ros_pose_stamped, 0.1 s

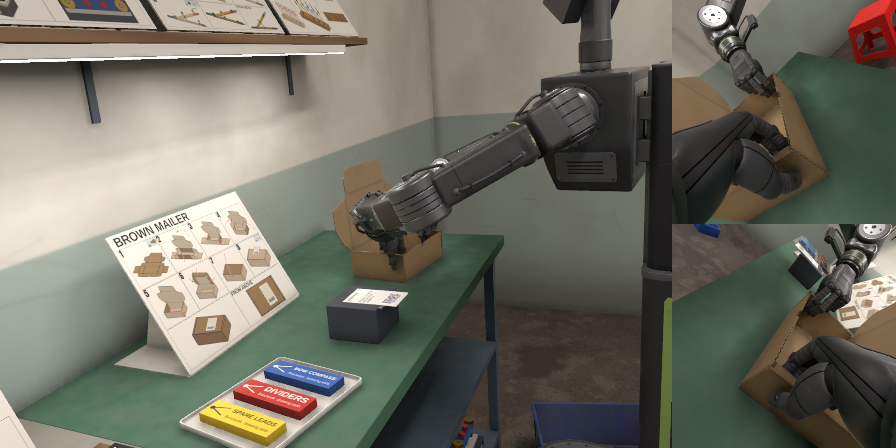R 499 -100 45, 1 -1 -100, 2 100 -1, 4, tips 12 28 104, 18 44 102, 4 44 102, -9 37 46, -19 35 43. L 492 116 48, 2 -12 -99, -14 98 -13, 18, tips 13 -23 105, 20 -52 105, 5 -54 104, -8 -36 47, -18 -35 43. Base. Camera -211 1387 517, 55 -80 -24, -83 -54 -9
right_pose: {position: {x: 0.4986, y: -0.1002, z: 0.0447}, orientation: {x: 0.011, y: 1.000, z: -0.004, w: 0.007}}
right_gripper: {position: 0.0037}
right_thumb: {thumb_x: 0.0117, thumb_y: 0.0278, thumb_z: 0.1042}
right_index: {index_x: 0.0182, index_y: 0.0439, index_z: 0.1025}
right_middle: {middle_x: 0.0037, middle_y: 0.0444, middle_z: 0.1016}
right_ring: {ring_x: -0.0086, ring_y: 0.0369, ring_z: 0.0462}
right_little: {little_x: -0.0189, little_y: 0.0350, little_z: 0.0429}
left_pose: {position: {x: 0.4916, y: 0.1158, z: 0.0477}, orientation: {x: -0.068, y: 0.996, z: -0.063, w: 0.006}}
left_gripper: {position: 0.0175}
left_thumb: {thumb_x: 0.0126, thumb_y: -0.0232, thumb_z: 0.1045}
left_index: {index_x: 0.0200, index_y: -0.0523, index_z: 0.1046}
left_middle: {middle_x: 0.0050, middle_y: -0.0544, middle_z: 0.1042}
left_ring: {ring_x: -0.0084, ring_y: -0.0360, ring_z: 0.0475}
left_little: {little_x: -0.0180, little_y: -0.0353, little_z: 0.0432}
base: {forward: 0.0000, left: 0.0000, turn_left: 0.000}

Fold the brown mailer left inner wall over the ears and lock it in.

right_pose: {position: {x: 0.4963, y: -0.1013, z: 0.0323}, orientation: {x: 0.015, y: 1.000, z: 0.003, w: -0.005}}
right_gripper: {position: 0.0001}
right_thumb: {thumb_x: 0.0169, thumb_y: 0.0630, thumb_z: 0.0854}
right_index: {index_x: 0.0171, index_y: 0.0353, index_z: 0.0985}
right_middle: {middle_x: 0.0048, middle_y: 0.0374, middle_z: 0.0971}
right_ring: {ring_x: -0.0084, ring_y: 0.0364, ring_z: 0.0469}
right_little: {little_x: -0.0182, little_y: 0.0353, little_z: 0.0438}
left_pose: {position: {x: 0.4925, y: 0.1135, z: 0.0499}, orientation: {x: -0.068, y: 0.997, z: -0.034, w: 0.003}}
left_gripper: {position: 0.0184}
left_thumb: {thumb_x: 0.0126, thumb_y: -0.0222, thumb_z: 0.1035}
left_index: {index_x: 0.0200, index_y: -0.0553, index_z: 0.1046}
left_middle: {middle_x: 0.0050, middle_y: -0.0574, middle_z: 0.1042}
left_ring: {ring_x: -0.0084, ring_y: -0.0362, ring_z: 0.0479}
left_little: {little_x: -0.0177, little_y: -0.0353, little_z: 0.0432}
base: {forward: -0.0001, left: 0.0002, turn_left: 0.001}
